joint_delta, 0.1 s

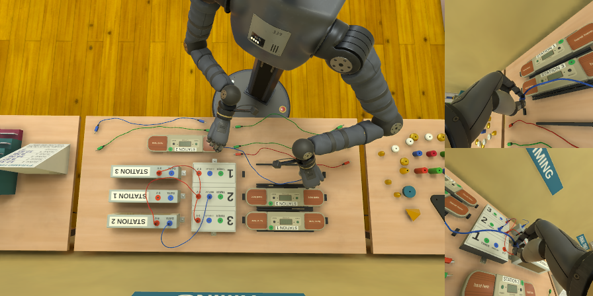R joints 9 12 -54 119 -27 -72 35, 448 12 192, 41 -5 -91, 87 34 37, 0, tips 15 38 124, 16 60 126, 6 45 63, -10 43 55, -22 42 51. L joints 4 55 -29 126 10 -106 83, 377 381 163, -18 16 -97, -65 -76 -1, 0, tips 15 -37 124, 17 -58 126, 7 -45 62, -10 -43 55, -22 -42 50. Torso joints 807. Base. Camera 588 113 1261, -13 -8 -99, -51 86 0

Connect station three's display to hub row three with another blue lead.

R496495565506529514550500t501513496i502485495m500500500r500500500l500500500 L574434493459487510483500t503482493i502520492m500500500r500500500l500500500 B500500500
